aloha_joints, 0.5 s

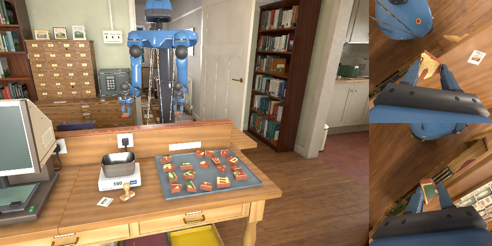R joints -10 1 115 0 -114 10, 430 -152 97, 4 1 -100, -1 100 1, 38. L joints 9 -24 137 0 -113 -25, 271 246 97, 0 0 -100, 27 96 0, 51. Torso joints 691. Base. Camera 1982 786 642, -91 -26 -34, -27 96 0
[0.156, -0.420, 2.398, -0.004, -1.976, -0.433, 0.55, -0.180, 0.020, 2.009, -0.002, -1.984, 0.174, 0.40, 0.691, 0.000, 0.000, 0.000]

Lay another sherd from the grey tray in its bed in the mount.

[0.156, -0.421, 2.400, -0.003, -1.977, -0.433, 0.45, -0.289, 0.404, 1.483, 0.002, -1.886, -0.175, 0.02, 0.691, 0.000, 0.000, 0.000]
